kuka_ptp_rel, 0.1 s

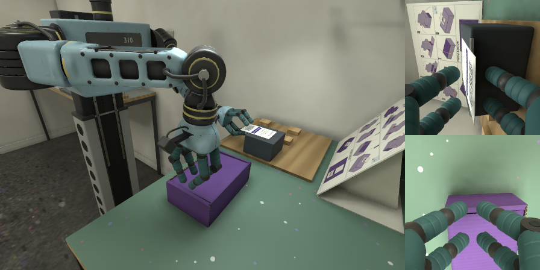R joints 90 19 -90 57 93 -94 -144, 579 -137 144, -8 -1 -100, -100 -4 8, 8, tips 19 -12 131, 19 12 131, -19 12 131, -19 -11 130. L joints -28 38 -7 126 -43 -28 74, 488 280 88, 98 0 -17, -17 0 -98, 24, tips 18 20 131, 19 -20 131, -19 -20 131, -19 20 131. Torso joints 697. Base. Camera 804 -395 416, -55 70 -45, 78 63 3

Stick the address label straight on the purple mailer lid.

R: GRIP(8.1)
L: GRIP(23.2)
L: SET_thumb({thumb_x 0.0, thumb_y -2.6, thumb_z 0.0})
L: SET_index({index_x 0.0, index_y 2.1, index_z 0.0})
L: SET_middle({middle_x 0.0, middle_y 2.1, middle_z 0.0})
L: SET_ring({ring_x 0.0, ring_y -2.6, ring_z 0.0})
